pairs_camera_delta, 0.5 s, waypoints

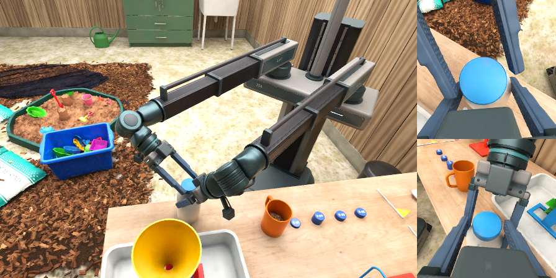R -61 128 728, 69 71 13, -44 56 -70, 57. L -59 178 765, -47 37 81, 67 -44 59, 72. Camera 1542, 7 -76 -65

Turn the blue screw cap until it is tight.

R: position x=+0 y=+0 z=-1 rotation rx=+0.2 ry=+2.8 rz=+2.7 grip=-20 | L: position x=+0 y=-1 z=+0 grip=-9
